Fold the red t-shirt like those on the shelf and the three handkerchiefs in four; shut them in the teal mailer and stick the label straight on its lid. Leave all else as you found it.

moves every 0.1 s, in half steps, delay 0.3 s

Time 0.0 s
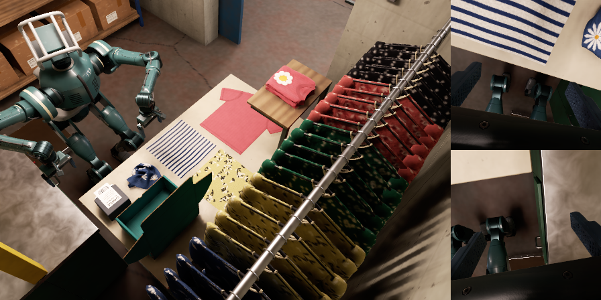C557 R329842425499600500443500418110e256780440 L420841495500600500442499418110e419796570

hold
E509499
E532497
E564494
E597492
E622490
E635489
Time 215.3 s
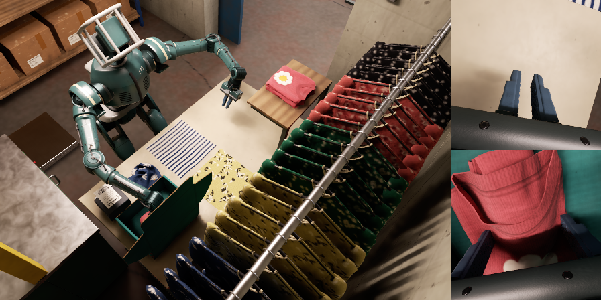C557 R440874388500600500576500435089e376805424 L513847540472594479424491565015e493805618

R498506501
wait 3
R499486498
R499468498
R497456500
R498454501
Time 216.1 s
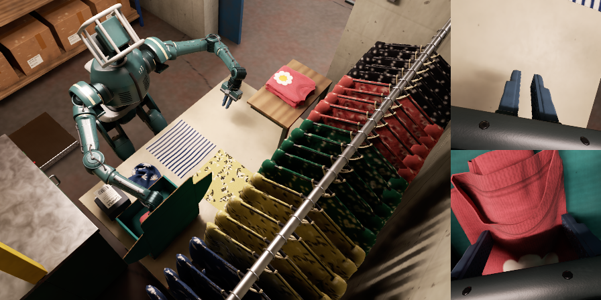C557 R440873388500600500576500435089e375805424 L513847540472594479424491565015e493805618

R497448500500498500500
R496442498
R492428496499500498500e486464493
R489418496497500497500e481460493
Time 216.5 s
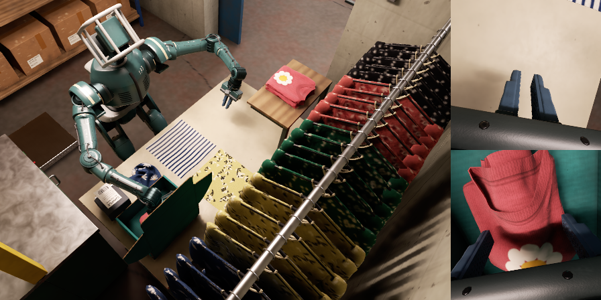C557 R439863388500600500576500435089e374800423 L513847540472594479424491565015e493805618

R488412495497500497500e480456496
R488420495
R492450496499500498500
hold
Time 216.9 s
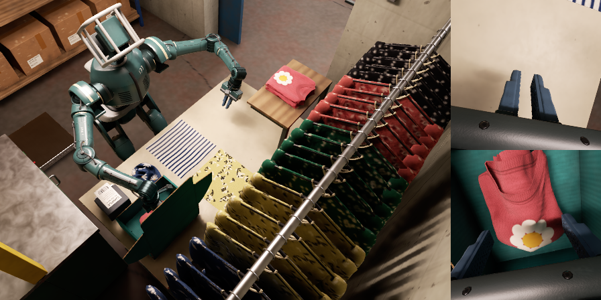C557 R438846387502600498576498435089e370792422 L512848540472594479424491565015e493805618

hold
hold
hold
hold
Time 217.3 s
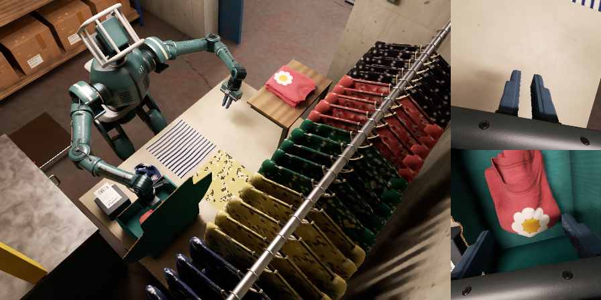C557 R436839386503600498576497435089e368789422 L513847540472594479424491565015e493805618

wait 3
R501502502500516500460
R504502505500532500460
R504502507499536498460
R502502506499536498460
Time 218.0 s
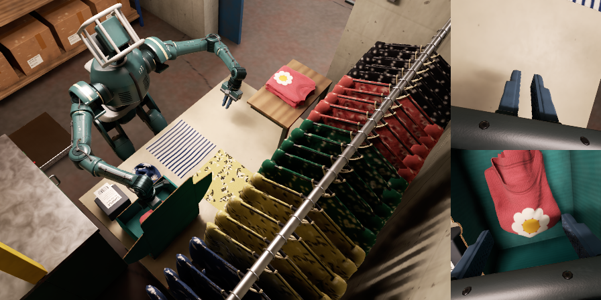C557 R437840386502600498573497432087e369789421 L513847540472594479424491565015e493805618

R503502503500538497461
R504502505500538497500
R504500505499536498500
R502500506500536500500
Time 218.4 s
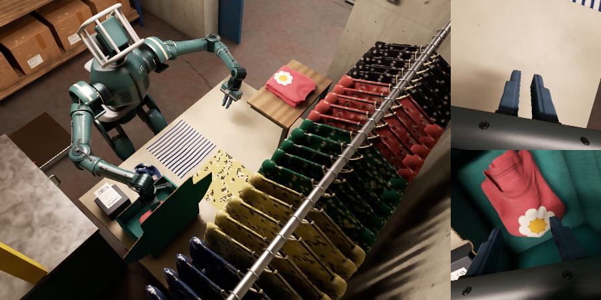C557 R437840388503600496551495414051e368790421 L513847540472594479424491565015e493805618

R504500507500536500500
R505502506499536498500
R504502505499536498500e498492501
R502502506500538497500
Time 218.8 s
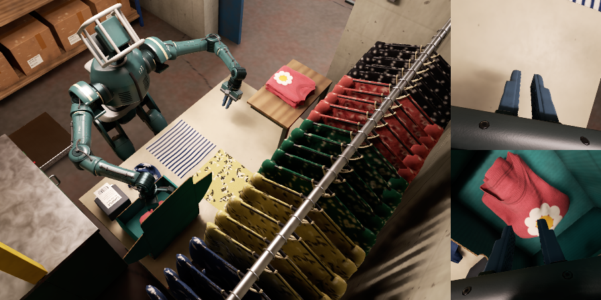C557 R438840389502600495525495403030e368790421 L513847540472594479424491565015e493805618

R502500506500538497500
R502502506500536500500
R504502505500536500500
R504502505499536498500
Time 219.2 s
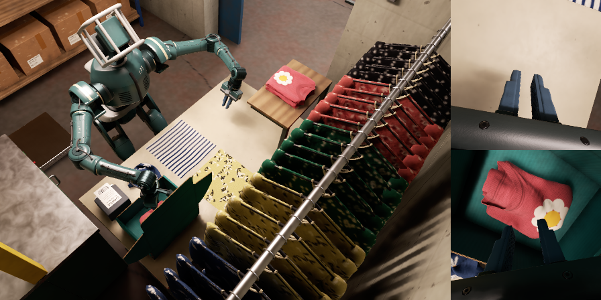C557 R439841390502600493497494400030e368789421 L513847540472594479424491565015e493805618

R502502506499536498500
R502502506500538497500
R502502506500538497500
R502502506500536500500
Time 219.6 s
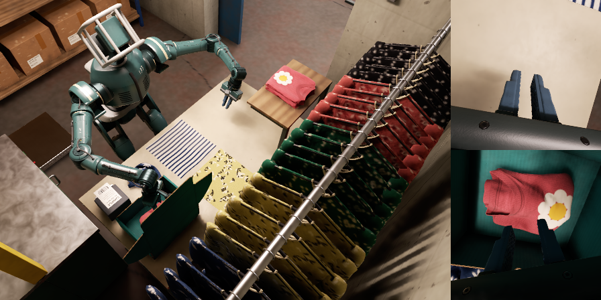C557 R440841391501600492469493405030e369790422 L513847540472594479424491565015e493805618

R502500506500536500500
R504502505499536498500
R504506505497536497500e503492500
R507508505497536497500
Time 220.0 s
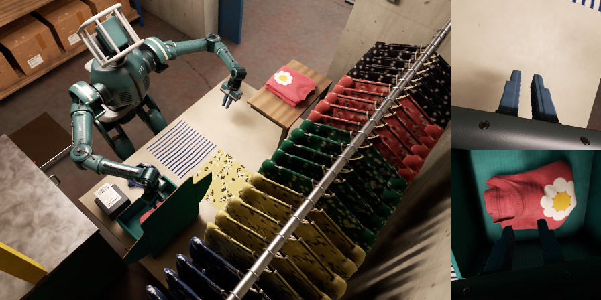C557 R440841393500600492444493418030e370790422 L513847540472594479424491565015e493805618

R507508505496536495500
R507510505495536497500
R505510503495536497500
R507510505496538495500
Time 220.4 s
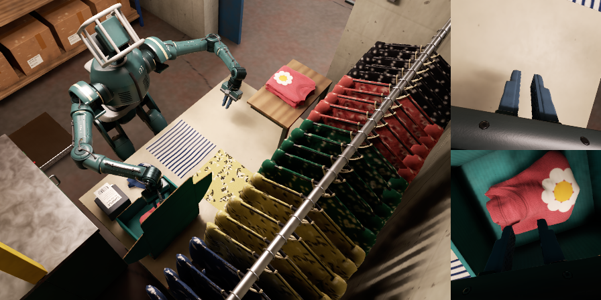C557 R441843394499599489423493436030e370790422 L513847540472594479424491565015e493805618

R507510505496538495500
R508510504495536497500
R507512505495536497500
R505512503497536497500
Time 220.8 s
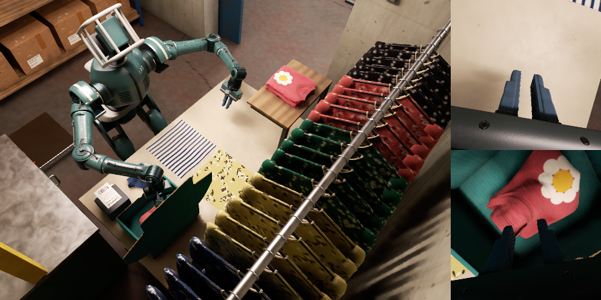C557 R443845395499599486408493461030e371791422 L513847540472594479424491565015e493805618

R505510503497536497500
R507510505495536497500
R507510505495536497500
R505510503496536495500e513498502
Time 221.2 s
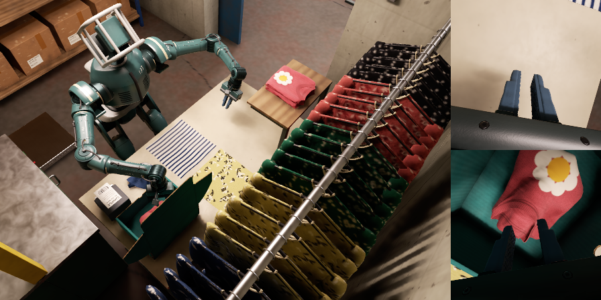C557 R444848395496599483401494488030e373792423 L513847540472594479424491565015e493805618

R505510503496536495500
R505510506495536497500
R505512506495536497500
R505510503496534495500
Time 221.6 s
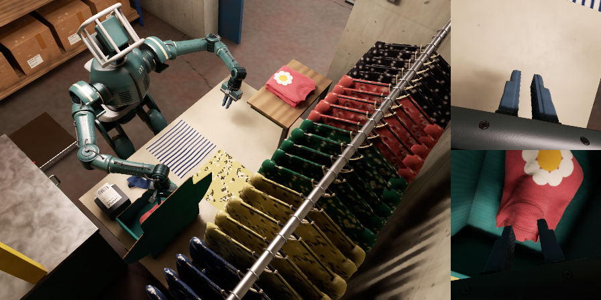C557 R446850396494598481401497516030e376792423 L513847540472594479424491565015e493804618

R503506503499522498500
R501502502
hold
hold
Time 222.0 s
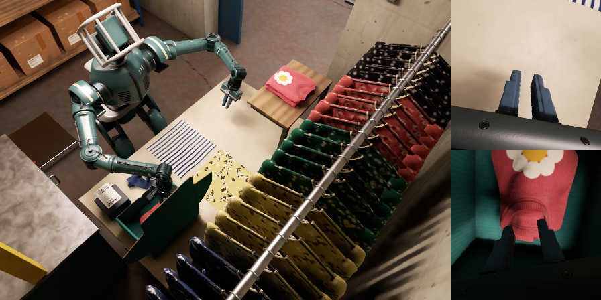C557 R446852397491597479408500538030e378794424 L513848540472594479424491565015e493804618

R501504502497514497500
R504508505495530497500
R507510505495536497500
R507510505497534497500
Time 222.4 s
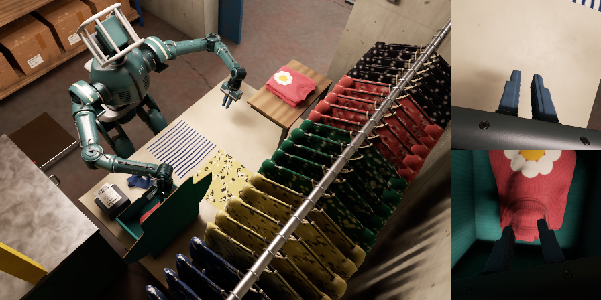C557 R447852397491597479409501542030e378794424 L513847540472594479424491565015e493804618

R503506503499522498500
hold
hold
hold
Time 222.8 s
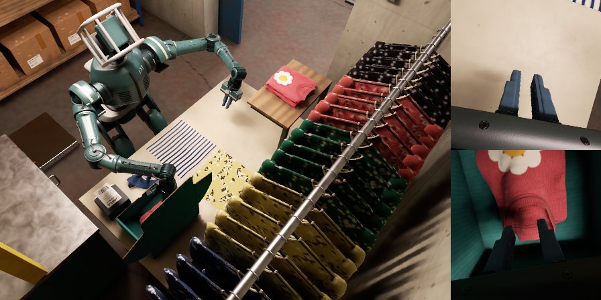C557 R448854399488597479422504562030e381795426 L513847540472594479424491565015e493804618

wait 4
R494498492503484500540
R487496485507470502540e481490493 Le500502500
R484496482508464504540
R484496482508464504535
R486498483507464502500
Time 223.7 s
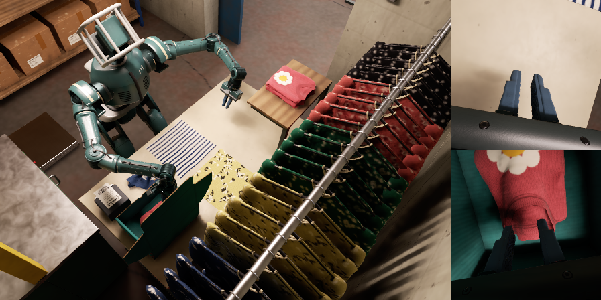C557 R447854397489597479417503556035e379795425 L513848540472594479424491565015e493805618

R484498485507466502500
R483496483508466504500
R484496482507464505500
R484498482507464505500
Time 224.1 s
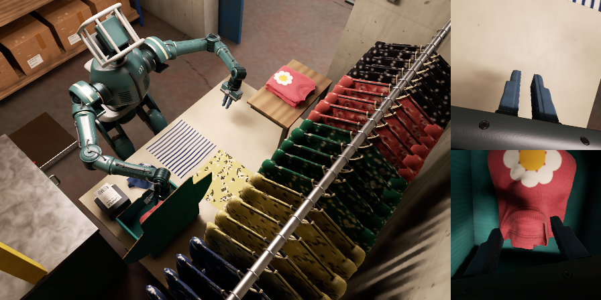C557 R443853393493598483405498531071e375794423 L513847540472594479424491565015e493805618

R484498485508464504500
R484496485508464504500
R484496482507466502500
R484498482507466502500
